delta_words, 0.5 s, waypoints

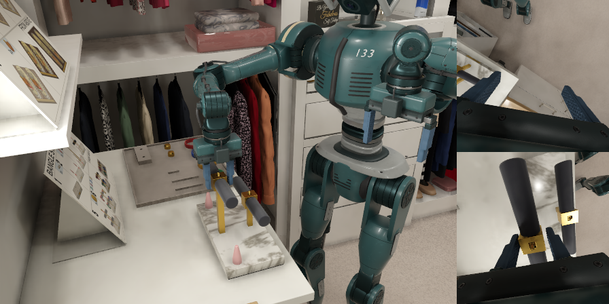R -43 523 858, -1 100 1, 95 0 32, 47. L 330 375 736, 0 100 0, 64 0 -76, 110. Base. Camera 710, -2 46 89, 100 4 0

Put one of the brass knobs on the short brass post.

R up 21 L right 0
